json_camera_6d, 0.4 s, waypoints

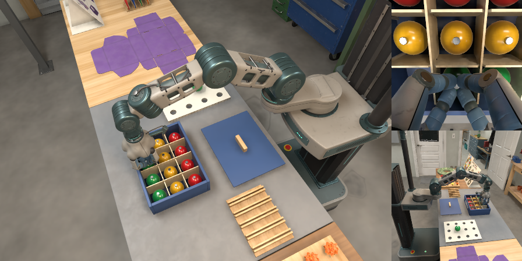R -182 108 990, 7 57 82, -37 78 -51, 7, tips 0 -13 157, 13 0 157, 0 13 157, -14 0 157. Base. Camera 931, -7 -57 -82
{"arm": {"position": [-0.182, 0.108, 0.990], "rotation": [0.926, 0.268, -0.264, -0.370, 0.775, -0.511], "gripper": 0.007, "thumb": [0.000, -0.013, 0.157], "index": [0.013, 0.000, 0.157], "middle": [0.000, 0.013, 0.157], "ring": [-0.014, 0.000, 0.157]}, "base": [0.000, 0.000, 0.000]}

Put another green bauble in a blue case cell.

{"arm": {"position": [-0.182, 0.108, 0.990], "rotation": [0.927, 0.268, -0.264, -0.370, 0.775, -0.512], "gripper": 0.014, "thumb": [0.000, -0.017, 0.157], "index": [0.017, 0.000, 0.157], "middle": [0.000, 0.018, 0.157], "ring": [-0.018, 0.000, 0.157]}, "base": [0.000, 0.000, 0.000]}
